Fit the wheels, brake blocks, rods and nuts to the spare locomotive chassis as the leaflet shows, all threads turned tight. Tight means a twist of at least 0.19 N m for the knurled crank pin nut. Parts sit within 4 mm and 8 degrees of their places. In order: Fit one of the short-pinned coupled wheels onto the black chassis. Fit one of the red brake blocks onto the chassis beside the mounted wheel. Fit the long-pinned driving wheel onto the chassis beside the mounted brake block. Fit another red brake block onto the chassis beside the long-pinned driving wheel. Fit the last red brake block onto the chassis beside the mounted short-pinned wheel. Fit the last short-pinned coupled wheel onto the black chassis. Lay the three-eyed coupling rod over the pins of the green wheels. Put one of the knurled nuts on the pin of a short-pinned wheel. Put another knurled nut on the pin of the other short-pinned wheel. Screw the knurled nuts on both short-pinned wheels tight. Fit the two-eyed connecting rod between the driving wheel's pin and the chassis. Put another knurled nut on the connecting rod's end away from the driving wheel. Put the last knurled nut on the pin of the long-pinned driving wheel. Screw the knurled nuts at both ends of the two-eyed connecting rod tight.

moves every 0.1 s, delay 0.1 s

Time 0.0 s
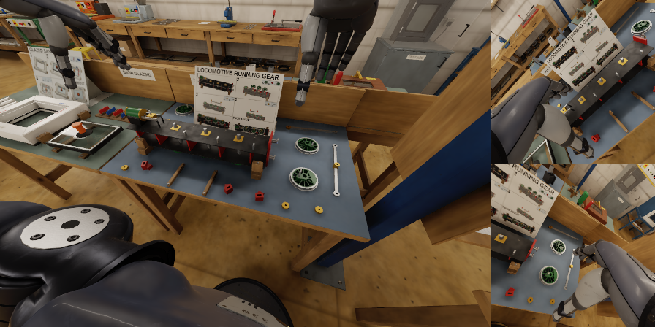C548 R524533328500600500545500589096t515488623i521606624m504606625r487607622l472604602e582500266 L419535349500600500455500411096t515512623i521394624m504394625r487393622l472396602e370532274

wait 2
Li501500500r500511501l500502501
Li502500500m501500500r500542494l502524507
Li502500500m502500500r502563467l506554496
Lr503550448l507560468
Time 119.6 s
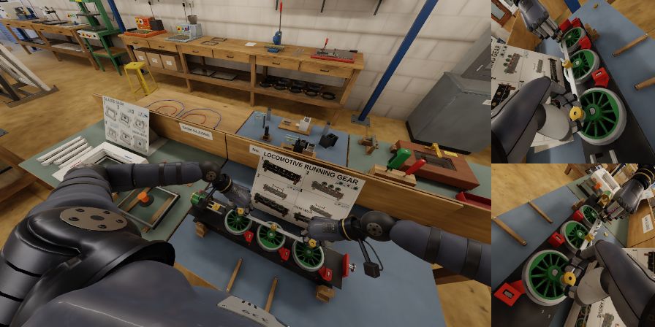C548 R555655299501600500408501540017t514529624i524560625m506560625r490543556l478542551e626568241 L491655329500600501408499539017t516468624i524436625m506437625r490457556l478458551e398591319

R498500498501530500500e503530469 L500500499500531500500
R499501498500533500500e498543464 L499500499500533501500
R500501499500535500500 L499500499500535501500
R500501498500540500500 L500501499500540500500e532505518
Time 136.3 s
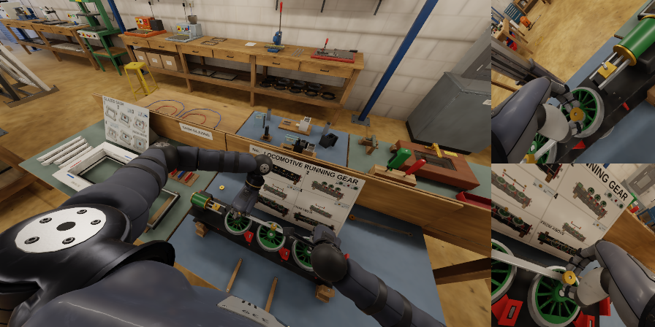C548 R555655299500600501559499581021t515528624i524565625m506563625r489543556l478542551e603617227 L491656329499600500560500580021t513472624i523435625m506436625r490457556l478458551e435590338

Ri500502500m500504500 Li500498500m500497500
Rt500498500i500502500m500504500r500499502l500499502 Lt501503500m500497500r500500501l500500501
Rt500498501r500499504l501498503 Li500499500r500502503l500501504
R501500500499487500500m500502501r501497505l501498506 L500500500500487499500t501501500m500498500r500503504l500501503
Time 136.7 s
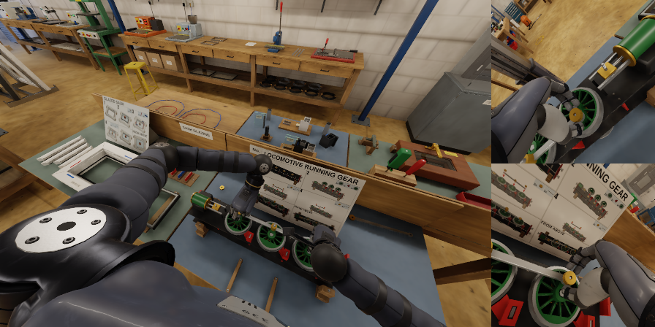C548 R555656298500600501559499581028t515526624i524568625m506568625r490542556l478542551e603617227 L491656329499600500559500580028t513475624i523432625m506432625r490457556l478458551e435590338

R500500500499466500500r500499506l500499503e530473488 L500500500500466499500r500503504l501502505
R500500500500454500500i500501500r500500504l500500502 L500500500500453500500t501500500r500501505l500500503e468499492
R500499499500450500500r500501503l500500502 L500500499500450500500r500500504l500500503
R500499499500450500500r500500502 L500500500500450500500r500499503
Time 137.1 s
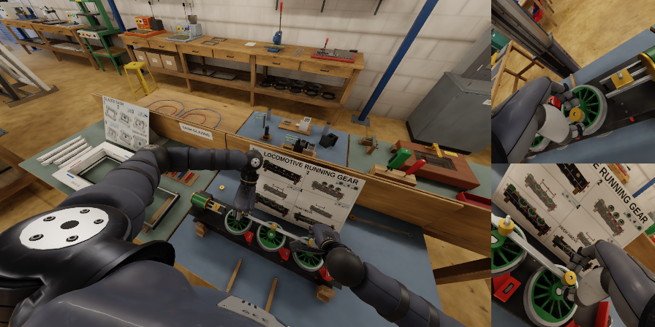C548 R555656299500600500521500598031t514524625i524569625m506570626r490540563l478540556e613607223 L491656329499600500520500598030t514476624i523431625m506430625r490460562l478460556e427590336

R500500500500451501500r500500502e525458501 L500500500500451499500r500500502
R500500500500454501500l501500501 L500499500501455499500r500500502l501500501
R501499500500459501500r500500501l501500501 L499499500500460499500
R500499500500463501500e510467523 L499500500500463499500
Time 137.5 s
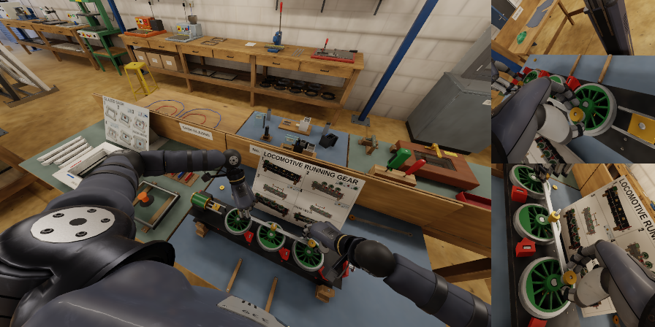C548 R555656298501600500443501582031t514524625i524570625m506570626r490541565l478540558e625587225 L492656329499600500443499582030t515476624i523431625m506430625r490460566l478460558e407588327

R501499501500465500500i500499501l500500501 L500500500500465499500l500501501
R501499501500465500500 L500500499500466500500
R501500500500465500500 L500500499500465500500
R500500500500463500500 L500500499501463500500
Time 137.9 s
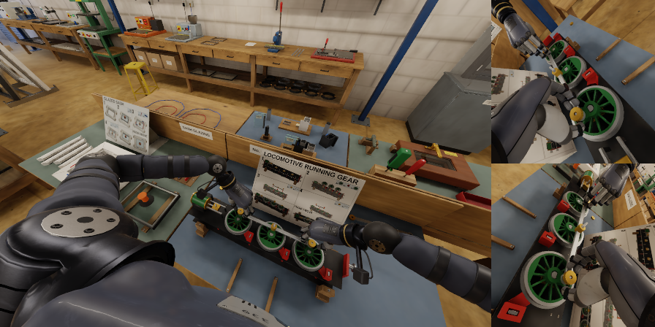C548 R555656299501600500412501548031t514524625i524570626m506570626r490541566l478539559e626578234 L491656329499600500412499547030t515476624i523431625m506430625r490460566l478461559e399586323

R499500500500461501500 L500500499501462500500e483507479
R498499500500459501500 L500500499500460499500e486522471
R499500500500458500500 L499500500500458500500e490529469
R499500500500456499500 L500500500500456500500
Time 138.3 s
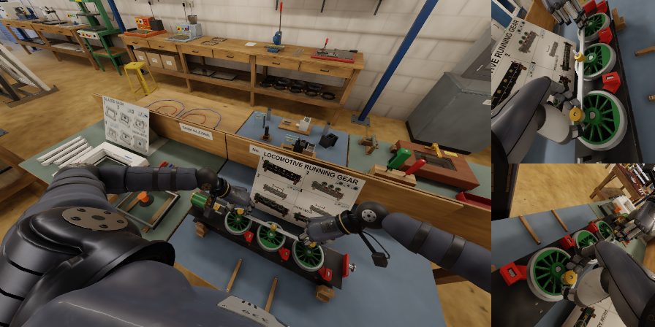C548 R555656299500600501400500491031t514524625i524569626m506570626r490541566l478539559e622580245 L491656328499600500400499491030t515476624i523431625m506430625r490460566l478461559e391589314

R500500500500453499500 L500500501501453500500
R500500500500451499500e476496539 L500500502501450500500
R500500500500450499500 L500500501501449500500
R500500500500450499500 L500501500500449501500
